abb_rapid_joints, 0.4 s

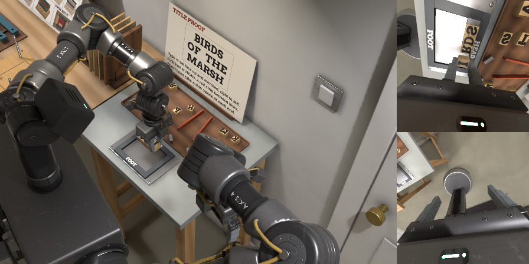R joints 131 31 -89 137 -77 40 -159, 344 -178 1259, 0 0 -100, 0 -100 0, 110. L joints 83 45 -108 113 -71 -14 80, 435 305 909, 0 0 -100, 97 23 0, 25. Torso joints 835. Camera -18 -676 2347, 33 52 -79, 86 -51 1
T_ROB_R: MoveAbsJ [131.5,30.9,-88.6,136.9,-76.9,40.4,-158.7], vmax, fine, tool0;
T_ROB_R: g_MoveTo 110.0;
T_ROB_L: MoveAbsJ [82.7,45.4,-107.6,113.4,-70.7,-13.6,79.8], vmax, fine, tool0;
T_ROB_L: g_MoveTo 24.9;
Set_torso [834.7];

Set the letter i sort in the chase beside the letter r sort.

T_ROB_R: MoveAbsJ [131.5,30.9,-88.7,136.9,-76.9,40.4,-158.7], vmax, fine, tool0;
T_ROB_L: MoveAbsJ [80.3,44.8,-108.0,111.3,-69.0,-15.2,78.1], vmax, fine, tool0;
T_ROB_L: g_MoveTo 0.0;
